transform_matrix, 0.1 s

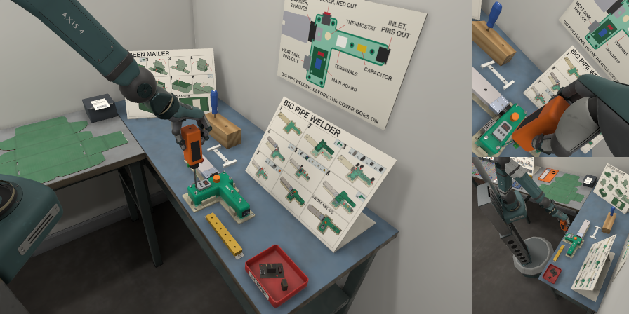R 397 -315 1051, 3 -4 -100, 72 -69 5, 36, tips 13 19 124, 20 70 125, 3 69 125. Base. Camera -263 -524 1520, 79 11 -61, 14 -99 1
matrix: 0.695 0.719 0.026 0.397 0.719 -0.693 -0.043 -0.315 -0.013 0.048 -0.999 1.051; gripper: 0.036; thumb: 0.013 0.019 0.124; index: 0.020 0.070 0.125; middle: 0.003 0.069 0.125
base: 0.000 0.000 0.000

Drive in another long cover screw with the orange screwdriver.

matrix: 0.699 0.715 0.024 0.397 0.715 -0.698 -0.043 -0.315 -0.014 0.047 -0.999 1.041; gripper: 0.021; thumb: 0.014 0.054 0.113; index: 0.020 0.051 0.119; middle: 0.003 0.053 0.119
